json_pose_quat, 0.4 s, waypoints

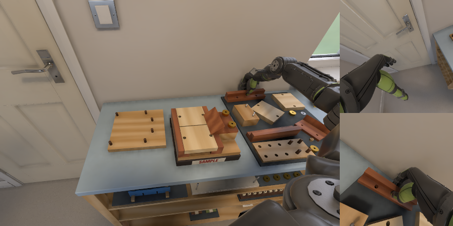R 497 -673 55, 4 -1 -100, 96 -28 4, 14, tips 15 32 124, 23 61 125, 7 61 125, -9 41 58, -21 41 52. L 480 326 318, 0 0 -100, -100 0 0, 96, tips 15 12 123, 21 -106 124, 4 -106 125, -13 -107 122, -28 -104 102. Base. Camera 96 -39 513, 65 -33 -69, -45 -89 0
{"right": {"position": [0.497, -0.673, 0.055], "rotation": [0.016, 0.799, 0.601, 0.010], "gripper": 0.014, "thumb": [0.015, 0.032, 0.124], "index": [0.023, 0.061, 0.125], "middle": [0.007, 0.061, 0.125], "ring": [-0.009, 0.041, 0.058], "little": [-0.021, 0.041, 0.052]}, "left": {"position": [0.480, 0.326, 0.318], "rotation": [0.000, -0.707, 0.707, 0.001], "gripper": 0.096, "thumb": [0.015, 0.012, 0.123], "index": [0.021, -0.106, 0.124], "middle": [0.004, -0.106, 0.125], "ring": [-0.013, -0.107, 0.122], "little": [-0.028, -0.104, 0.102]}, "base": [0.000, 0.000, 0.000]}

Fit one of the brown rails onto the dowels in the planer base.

{"right": {"position": [0.499, -0.619, 0.099], "rotation": [0.015, 0.761, 0.648, 0.011], "gripper": 0.000, "thumb": [0.017, 0.054, 0.116], "index": [0.022, 0.050, 0.121], "middle": [0.006, 0.050, 0.121], "ring": [-0.010, 0.042, 0.057]}, "left": {"position": [0.480, 0.327, 0.318]}}
